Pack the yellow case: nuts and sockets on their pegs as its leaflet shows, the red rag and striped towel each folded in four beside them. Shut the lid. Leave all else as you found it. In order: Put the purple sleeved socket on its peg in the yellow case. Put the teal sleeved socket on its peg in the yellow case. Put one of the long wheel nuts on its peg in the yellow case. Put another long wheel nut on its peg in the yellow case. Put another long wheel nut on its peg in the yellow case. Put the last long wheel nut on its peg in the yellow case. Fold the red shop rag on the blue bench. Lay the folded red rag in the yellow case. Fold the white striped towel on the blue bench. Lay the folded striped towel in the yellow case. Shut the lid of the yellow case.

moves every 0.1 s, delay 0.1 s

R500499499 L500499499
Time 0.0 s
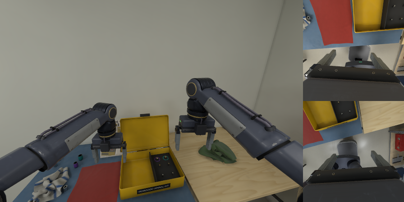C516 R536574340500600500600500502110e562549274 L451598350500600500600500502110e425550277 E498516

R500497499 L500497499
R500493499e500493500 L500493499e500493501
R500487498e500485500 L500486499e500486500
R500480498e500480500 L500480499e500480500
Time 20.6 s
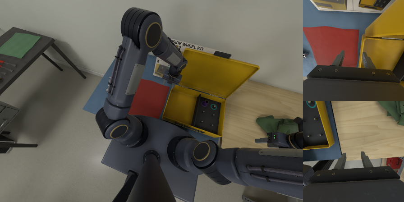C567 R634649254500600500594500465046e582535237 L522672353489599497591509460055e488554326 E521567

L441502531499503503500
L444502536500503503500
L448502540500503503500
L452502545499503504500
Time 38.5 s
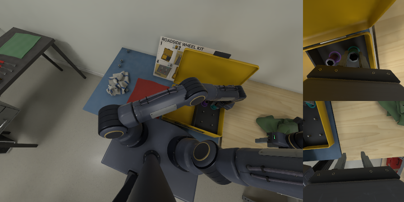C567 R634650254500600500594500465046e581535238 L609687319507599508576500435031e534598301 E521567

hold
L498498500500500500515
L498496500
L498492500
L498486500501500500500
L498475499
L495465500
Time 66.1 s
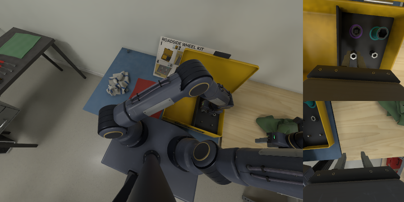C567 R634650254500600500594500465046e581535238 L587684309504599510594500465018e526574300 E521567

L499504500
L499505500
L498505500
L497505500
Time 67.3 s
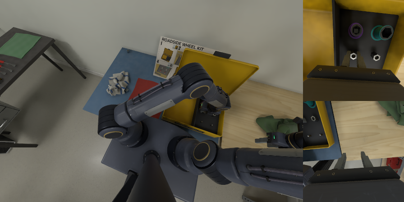C567 R634650254500600500594500465046e581535238 L587689309504599510594500465018e527577299 E521567

hold
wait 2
L498499499501500500528
L497498499
L497496500
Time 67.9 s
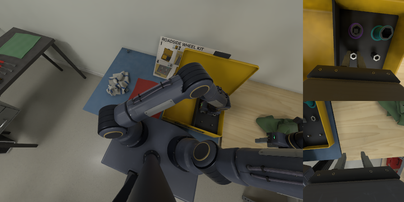C567 R634650254500600500594500465046e581535238 L587689308504599510594499465018e527577299 E521567

L498493500
L499489499
L499478499
L496467500
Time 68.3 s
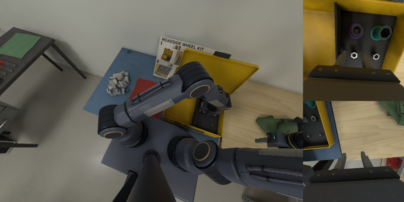C567 R634650254500600500594500465046e581535238 L587687309504599510594500465046e527575299 E521567

L484462504499504501500
L469463509499508501500
L453478516500512501500
L443494519500514501500
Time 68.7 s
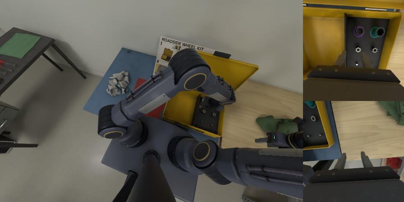C567 R634650254500600500594500465046e581535238 L580672311504599509591500459046e518563301 E521567

L439502520499515502500
L440502520499516502500
L439501520499516502500
L440502519500516501500
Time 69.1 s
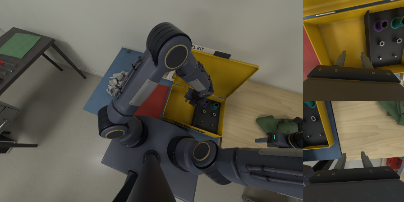C567 R634650254500600500594500465046e582535238 L553671320504600507578501438046e499551313 E521567

L439502520500516501500
L439502520499516502500e458492523
L439502520499515502500e456495522
L440502520500515502500
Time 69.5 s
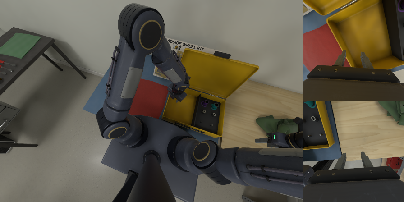C567 R634650254500600500594500465046e582535238 L530672328504600505563501423046e486547320 E521567

L440502519500515502500
L439502519499516502500
L439503520499516502500
L440503520500515501500
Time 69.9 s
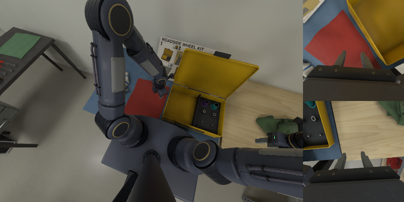C567 R634650254500600500594500465046e582535238 L505673337503600504544502410046e466546326 E521567

L440503520500515501500
L439503520499516502500
L440503520499516502500
L440502520500516502500
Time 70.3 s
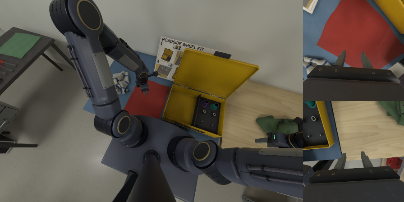C567 R634650254500600500594500465046e582535238 L480675346502600502522501402046e446547328 E521567

L440503519500516502500
L445503518500515501500
L453502515500512501500
L466501510500509501500
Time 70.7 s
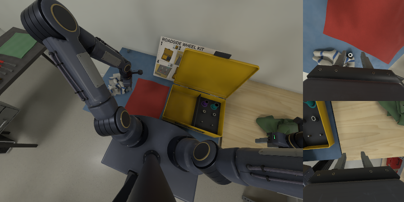C567 R634650254500600500594500465046e582535238 L455676355501600501499501400046e429549325 E521567

L482500505500505501500
hold
hold
hold
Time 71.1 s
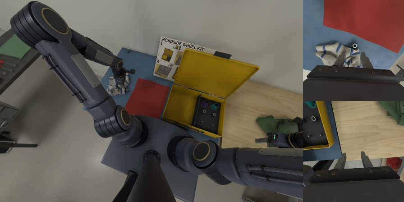C567 R634650254500600500594500465046e582535238 L446676358500600500490500400046e424551323 E521567

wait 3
L500500499
hold
hold
L500499499
hold
hold
L501516497500501500500
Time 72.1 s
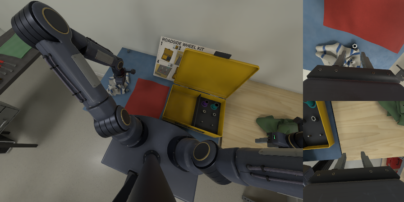C567 R634650254500600500594500465046e582535238 L446676358500600500491500400046e424551324 E521567

L502532495
L502538496
L500533497
L500529498
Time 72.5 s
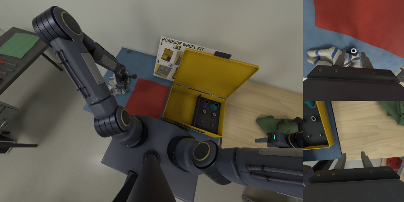C567 R634650254500600500594500465046e582535238 L447689357500600500490500401046e427557332 E521567

L500524499
L500515499
hold
L499499499500501500500
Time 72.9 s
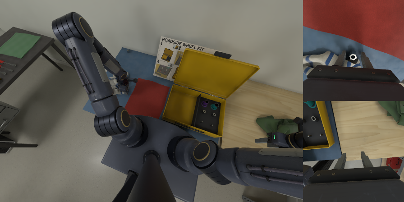C567 R634650254500600500594500465046e582535238 L447698356500600500490500401046e431564340 E521567

hold
hold
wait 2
L500500500500500500460
L500500500500500500460
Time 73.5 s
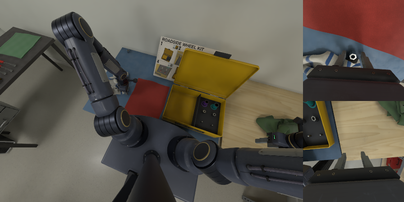C567 R634650254500600500594500465046e582535238 L447698356500600500489500401046e430564340 E521567

L500499499500500500460
hold
L500499499500500500460
L500500500500500500472
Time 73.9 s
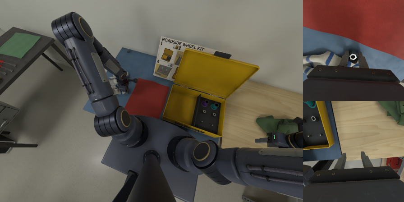C567 R634650254500600500594500465046e582535238 L447698356500600500489500401022e431564340 E521567

hold
L499500499
hold
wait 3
L500489499
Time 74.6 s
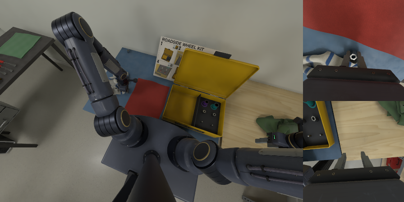C567 R634650254500600500594500465046e582535238 L447698356500600500489500401020e430564340 E521567

L500470500
L503452498
L509442495
L523446490500496499500
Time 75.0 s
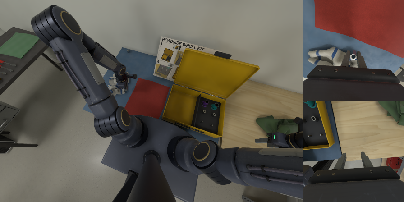C567 R634650254500600500594500465046e582535238 L448683356499600500489500401020e427556331 E521567

L542464483500489499500
L557482478500484500500
L562493476500484500500
L564498475499484499500e535499514
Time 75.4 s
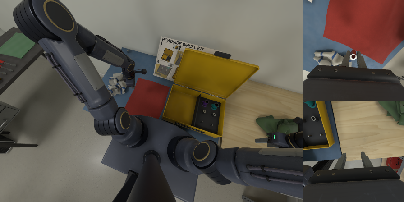C567 R634650254500600500594500465046e582535238 L467670349500600501506501400020e433545321 E521567

L562500476499485499500e538502514
L562500476500485499500e545502511
L563500475500485499500
L563499475500484499500
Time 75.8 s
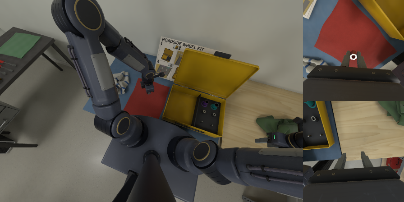C567 R634650254500600500594500465046e582535238 L494670338500600500528500404020e450545326 E521567

L562500475500484500500
L563499475500484500500
L563499475500485499500
L562499476500485499500
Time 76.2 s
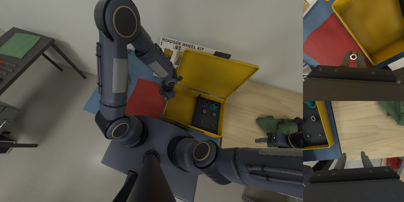C567 R634650254500600500594500465046e582535238 L520670328499600501549501413020e473547325 E521567

L563500476500485499500
L561500476500485499500
L562500474500484499500
L560500472500485499500e541518482
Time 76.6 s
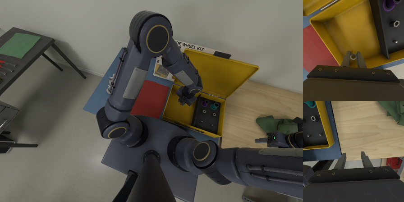C567 R634650254500600500594500465046e582535238 L548670317499600500568501427020e494551319 E521567

L559501470500485499500
L557502469500485499500
L557502466500485499500
L555503464500485499500
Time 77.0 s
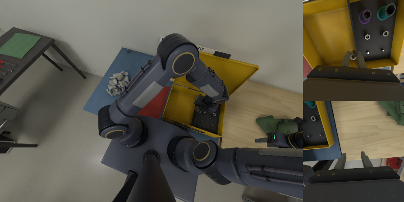C567 R634650254500600500594500465046e582535238 L573671304499600500583501444020e512560309 E521567

L553505462500485499500
L545505466500487499500
L534503473500490499500
L522501482500493499500
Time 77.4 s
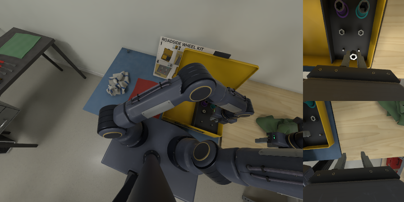C567 R634650254500600500594500465046e581535238 L594673289499600500593501462020e526572295 E521567

L510500492
hold
hold
hold
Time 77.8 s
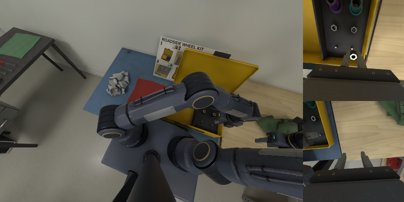C567 R634650254500600500594500465046e581535238 L599673286500600500594500466020e530577291 E521567

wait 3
L498499500
hold
L498499500
hold
hold
L496512498
L493524496499501500500
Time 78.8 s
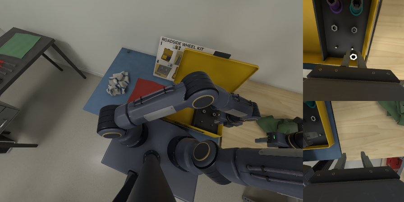C567 R634650254500600500594500465046e581535238 L599673286500600500594500466020e530577291 E521567

L494527496
L497521498
L498511500
hold
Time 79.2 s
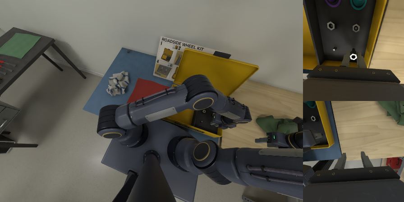C567 R634650254500600500594500465046e581535238 L597684285500600499594500465020e532582291 E521567

hold
L499499499
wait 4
L499499499
hold
hold
hold
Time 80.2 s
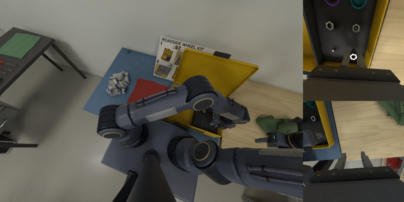C567 R634650254500600500594500465046e581535238 L597684285500600499594500465020e532582291 E521567

L498500500
hold
L499502500501500499500
L499503500
L498504499
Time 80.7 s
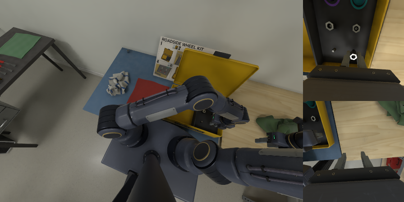C567 R634650254500600500594500465046e581535238 L597685285501600500594500465020e532582291 E521567

L499504500
L499505500
L499505500
L499504500500500500500
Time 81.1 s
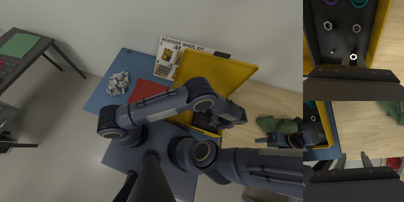C567 R634650254500600500594500465046e581535238 L597688285501600500594500465020e532583291 E521567

L499504500
L499504499
L499504499
L499503499
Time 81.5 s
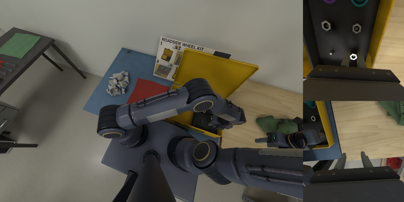C567 R634650254500600500594500465046e581535238 L597689285500600500594500465020e533585291 E521567

L499499500
hold
hold
L498499499
hold
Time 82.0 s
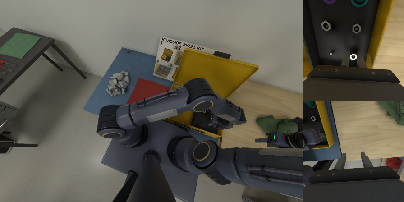C567 R634650254500600500594500465046e581535238 L597689285500600500594500465020e533585291 E521567

hold
L499498499500500500526
L499496499
L499494500
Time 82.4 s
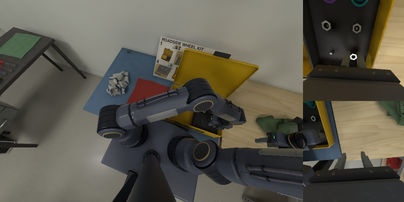C567 R634650254500600500594500465046e581535238 L597689285500600500594500465020e533585291 E521567

L499490500
L498479499
L499467499
L499454499
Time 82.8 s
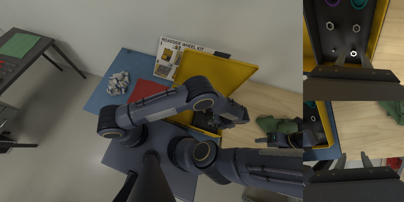C567 R634650254500600500594500465046e581535238 L597680285500600500594500465046e531579291 E521567

L499448499
L499453499
L499465500
L498481500
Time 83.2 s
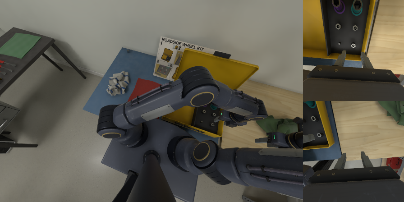C567 R634650254500600500594500465046e582535238 L597663285501600500594499465046e526570290 E521567

hold
hold
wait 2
B500501500
B500509501
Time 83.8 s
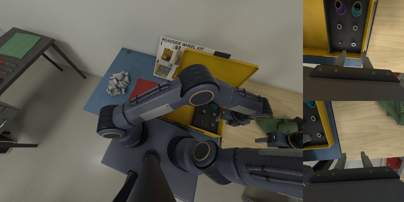C567 R634650254500600500594500465046e581535238 L597660285500600500594500465046e525568290 E521567

B500523501
B499538502
B499549503
L498499500500500500500 B499553503
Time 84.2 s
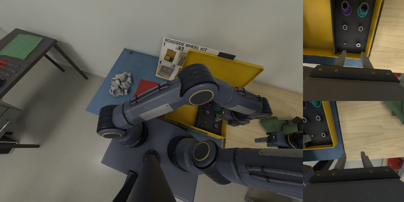C567 R633650255499600500594500465046e580535238 L596660285500600500594500465046e523568291 E521567

L500500499 B499550503
B499542503
B500529502
B500512501
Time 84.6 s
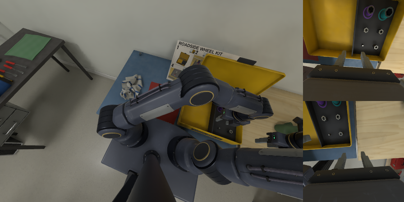C567 R634650254500600500594500465046e582535238 L597660285500600500594500465046e526569290 E521567

hold
hold
hold
hold
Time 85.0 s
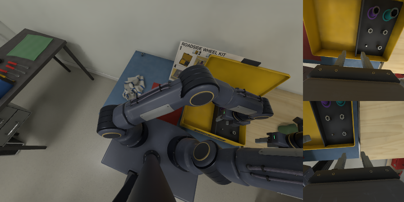C567 R634650254500600500594500465046e581535238 L597660285500600500594500465046e525569290 E521567

R514498493 L486501515501500499500
R533499485 L474503530502499499500
R545499479500501500500 L466504542503499499500
R548498478 L462505547504499499500
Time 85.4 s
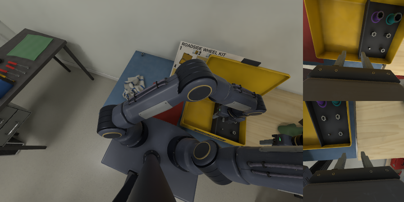C567 R641650251500600500594500465046e585537242 L592661291501600502594500466046e522565294 E521567

R541498481 L459505548504498499500
R529499486 L459505548504498499500
R515499492 L458505549504499499500
L459505549505499500500
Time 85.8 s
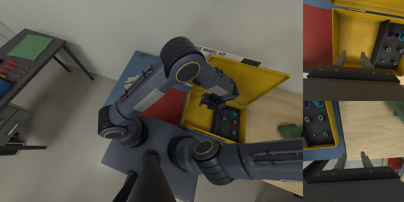C567 R660650243499600500593501464046e597544247 L573664315503600508595500468046e509555305 E521567

R499499499500500499500 L458505550505498500500
L459506550504498499500
L459505550504499499500
L460505549504499499500
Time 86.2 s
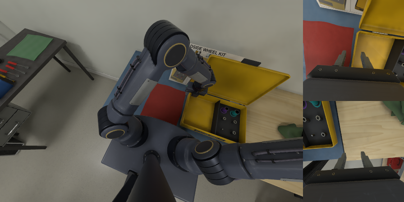C567 R660650242500600500593500464046e597544247 L558666334504599513595501470046e502553311 E521567

L459505551505498499500e477500523
L460504552505498499500e477502524
L461504552504499499500e478503522
L462504551504499499500e479505521
